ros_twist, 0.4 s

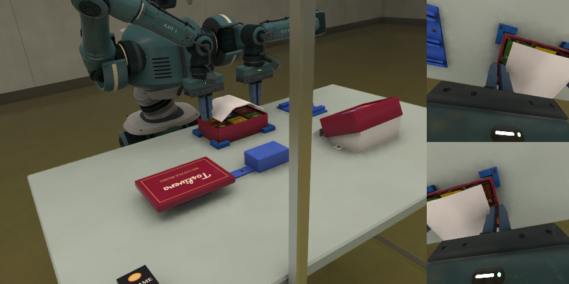R 300 -14 81, 1 -1 -100, -1 -100 1, 7. L 299 171 79, 0 0 -100, 0 -100 0, 6. Base. Camera 1209 -507 469, -79 44 -42, 52 85 -8

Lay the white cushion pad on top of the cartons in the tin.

right_twist: {linear: {x: -0.002, y: 0.000, z: -0.004}, angular: {x: 0.00, y: 0.00, z: 0.00}}
right_gripper: {position: 0.008}
left_twist: {linear: {x: -0.001, y: 0.000, z: -0.002}, angular: {x: 0.00, y: 0.00, z: 0.00}}
left_gripper: {position: 0.008}
cmd_vel: {linear: {x: 0.000, y: 0.000}, angular: {z: 0.000}}
